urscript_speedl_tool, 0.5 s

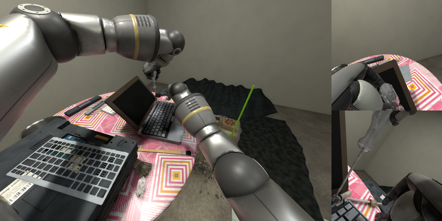R 19 324 542, -12 90 41, 4 -41 91, 7, tips 13 25 105, 13 53 106, 6 37 62, -8 34 55, -18 33 50. L -61 206 520, 3 93 37, 99 3 -16, 7, tips 13 -25 104, 13 -51 106, 5 -38 52, -9 -36 47, -18 -35 43. Camera 386, 0 62 79, 100 0 0

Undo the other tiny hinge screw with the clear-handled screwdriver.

speedl(in_tool([0.000, 0.000, 0.000, 0.00, 0.00, 0.00]), a=5) # right
rq_move(233) # right
set_thumb([0.000, 0.000, 0.000]) # right
set_index([0.000, 0.000, 0.000]) # right
set_middle([0.000, 0.000, 0.000]) # right
set_ring([0.000, 0.000, 0.000]) # right
set_little([0.000, 0.000, 0.000]) # right
speedl(in_tool([0.001, 0.003, -0.001, 0.00, 0.00, 0.00]), a=5) # left
rq_move(255) # left
set_thumb([0.000, 0.000, 0.000]) # left
set_index([0.000, 0.000, 0.000]) # left
set_middle([0.000, 0.000, 0.000]) # left
set_ring([0.000, 0.000, 0.000]) # left
set_little([0.000, 0.000, 0.000]) # left
